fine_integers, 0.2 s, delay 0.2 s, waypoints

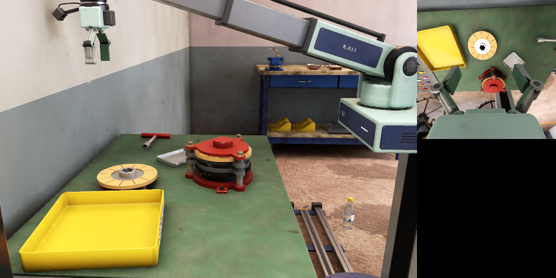R 881 239 327, 0 0 -100, 0 -100 0, 96. Base. Camera 542 1170 401, 6 -96 -28, -100 -6 0
88143,23895,32743,31414,-3,3,9600,0,0,0

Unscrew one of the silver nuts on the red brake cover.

88143,23895,32743,31414,-3,3,9600,-1,-957,1
